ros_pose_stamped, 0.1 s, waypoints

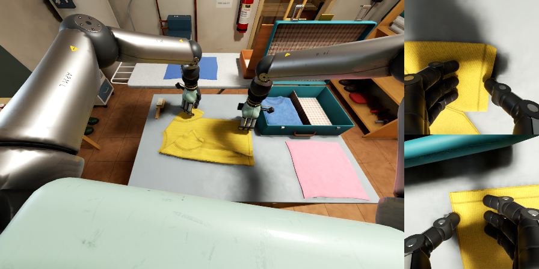R 563 -147 19, 0 0 -100, -100 -2 0, 31, tips 0 -25 144, 23 23 146, 0 24 146, -23 24 146. L 622 133 19, -1 1 -100, 86 -51 -1, 33, tips 0 26 144, 23 -25 146, 0 -25 146, -23 -25 146. Base. Head 8 58. Camera 123 10 577, 52 7 -85, 14 -99 0
right_pose: {position: {x: 0.5627, y: -0.1467, z: 0.0188}, orientation: {x: 0.714, y: -0.700, z: 0.001, w: 0.000}}
right_gripper: {position: 0.0310}
right_thumb: {thumb_x: 0.0000, thumb_y: -0.0248, thumb_z: 0.1445}
right_index: {index_x: 0.0230, index_y: 0.0234, index_z: 0.1461}
right_middle: {middle_x: 0.0000, middle_y: 0.0239, middle_z: 0.1462}
right_ring: {ring_x: -0.0230, ring_y: 0.0240, ring_z: 0.1461}
left_pose: {position: {x: 0.6222, y: 0.1325, z: 0.0186}, orientation: {x: -0.868, y: -0.497, z: -0.001, w: 0.008}}
left_gripper: {position: 0.0334}
left_thumb: {thumb_x: 0.0000, thumb_y: 0.0261, thumb_z: 0.1445}
left_index: {index_x: 0.0230, index_y: -0.0251, index_z: 0.1463}
left_middle: {middle_x: 0.0000, middle_y: -0.0250, middle_z: 0.1463}
left_ring: {ring_x: -0.0230, ring_y: -0.0253, ring_z: 0.1463}
base: {forward: 0.0000, left: 0.0000, turn_left: 0.000}
head: {pan: 0.140, tilt: 1.013}

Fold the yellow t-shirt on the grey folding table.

right_pose: {position: {x: 0.5616, y: -0.1468, z: 0.0171}, orientation: {x: 0.709, y: -0.705, z: 0.001, w: 0.000}}
right_gripper: {position: 0.0193}
right_thumb: {thumb_x: 0.0000, thumb_y: -0.0153, thumb_z: 0.1413}
right_index: {index_x: 0.0230, index_y: 0.0184, index_z: 0.1450}
right_middle: {middle_x: 0.0000, middle_y: 0.0189, middle_z: 0.1450}
right_ring: {ring_x: -0.0230, ring_y: 0.0190, ring_z: 0.1450}
left_pose: {position: {x: 0.6200, y: 0.1342, z: 0.0166}, orientation: {x: -0.866, y: -0.501, z: -0.001, w: 0.002}}
left_gripper: {position: 0.0164}
left_thumb: {thumb_x: 0.0000, thumb_y: 0.0155, thumb_z: 0.1420}
left_index: {index_x: 0.0230, index_y: -0.0190, index_z: 0.1452}
left_middle: {middle_x: 0.0000, middle_y: -0.0188, middle_z: 0.1452}
left_ring: {ring_x: -0.0230, ring_y: -0.0192, ring_z: 0.1451}
base: {forward: 0.0001, left: 0.0000, turn_left: 0.000}
head: {pan: 0.130, tilt: 1.008}
